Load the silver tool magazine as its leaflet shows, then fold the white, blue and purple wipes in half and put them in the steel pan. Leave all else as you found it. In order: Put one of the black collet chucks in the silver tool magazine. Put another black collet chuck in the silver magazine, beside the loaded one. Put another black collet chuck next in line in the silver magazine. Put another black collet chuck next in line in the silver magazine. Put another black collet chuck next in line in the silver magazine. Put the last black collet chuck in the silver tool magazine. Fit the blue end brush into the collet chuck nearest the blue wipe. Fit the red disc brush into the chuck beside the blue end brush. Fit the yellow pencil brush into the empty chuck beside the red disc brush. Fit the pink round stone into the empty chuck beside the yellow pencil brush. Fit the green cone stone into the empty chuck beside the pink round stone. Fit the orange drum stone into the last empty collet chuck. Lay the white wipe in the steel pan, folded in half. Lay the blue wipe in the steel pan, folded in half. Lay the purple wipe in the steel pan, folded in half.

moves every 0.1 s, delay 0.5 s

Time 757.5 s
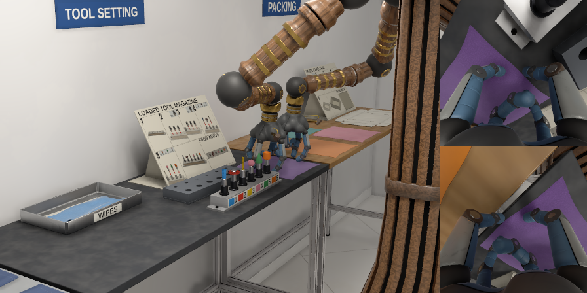C514 R570654842493600506446501416000t500460679i541500679m500474613r456500679e667567883 L542653799493600502446498416000t500540679i538500682m500526613r456500678e512565701

Li493499500
Li493499500
Ri494500501 Li493499500
Ri494500501 Li493498500
hold
Ri494501501 Li493497500
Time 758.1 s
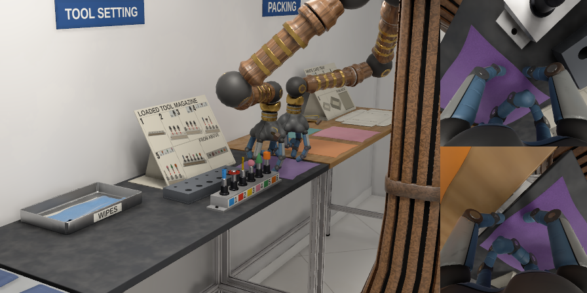C514 R570654842493600506446501416000t500460679i540500679m500474613r456500679e667567883 L543653799494600502446498416000t500540679i537501685m500526613r456500678e512565702

Ri494501500 Li493496500
R499501500500500500500i494501500 Li493496499
Ri494501500 Li491495498
Ri494501500
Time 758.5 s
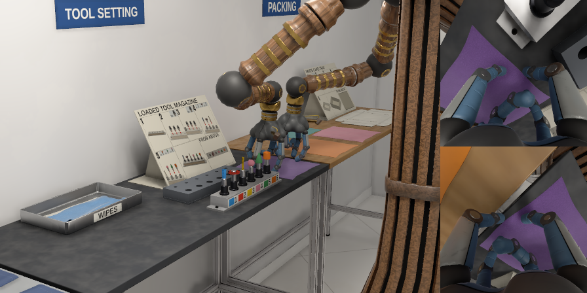C514 R570653842493600506446501416000t500460679i534500681m500474613r456500679e667567883 L543652799494600502446498416000t500540679i536501686m500526613r456500678e511565702

R499501500
Ri494502500
Ri494502500
Ri494501500
